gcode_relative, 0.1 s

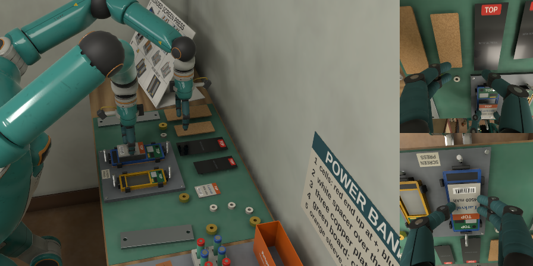R 401 63 878, 0 1 -100, 0 100 1, 38, tips 0 -28 145, 12 27 147, -12 27 147. L 577 125 905, 0 0 -100, -9 -100 0, 55, tips 0 37 146, 12 -35 147, -12 -35 146. Base. Camera 331 -1036 1690, 20 79 -58, 97 -24 1

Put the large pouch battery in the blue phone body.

T1 G91 G1 X0.0 Y0.0 Z0.0 A0.0 B0.0 C0.0 S23.5
T2 G91 G1 X0.0 Y0.0 Z0.0 A0.0 B0.0 C0.0 S55.0
